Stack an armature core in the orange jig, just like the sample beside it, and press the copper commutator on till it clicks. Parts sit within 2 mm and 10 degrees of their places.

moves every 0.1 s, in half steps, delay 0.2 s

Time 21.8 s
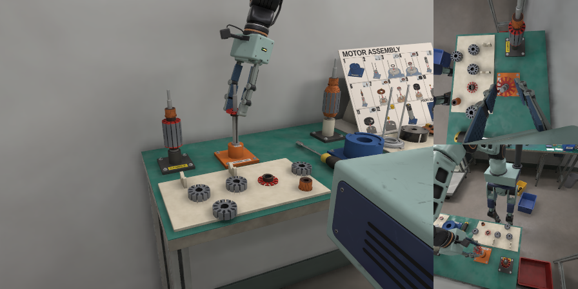C522 R515548446472594481443500582048e552447381

R500520500
R500542500
R500558500
R502562501
R500560500
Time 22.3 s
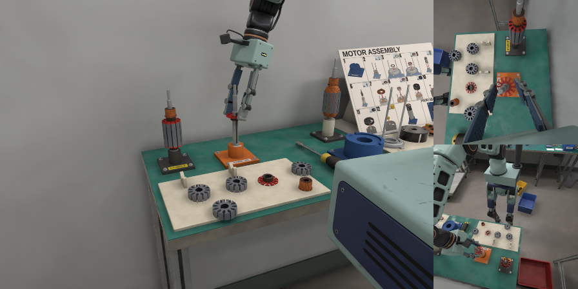C522 R515554446472594481443500582048e551451383

R500552500
R500538500
R500522500
R500510500
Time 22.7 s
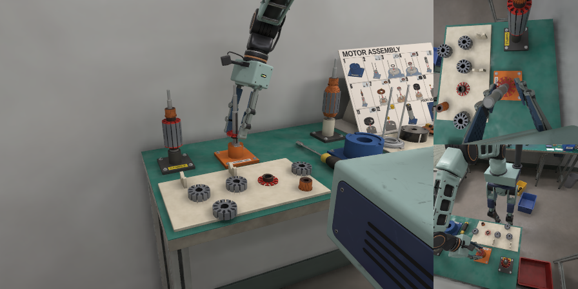C522 R515566446472594481443500582048e551457385

hold
hold
R500504500500500500514
hold
